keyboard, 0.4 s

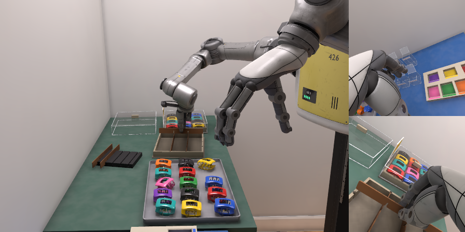R 21 498 1437, -4 99 16, 7 -16 99, 0, tips 17 44 134, 26 57 135, 7 58 135, -11 46 61. L 133 200 566, 0 100 0, 94 0 34, 104, tips 9 10 133, 25 -112 135, 7 -113 135, -11 -113 131. Base. Camera 566, -1 29 96, 100 2 0

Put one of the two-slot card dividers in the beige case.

R> d1 f4 w1
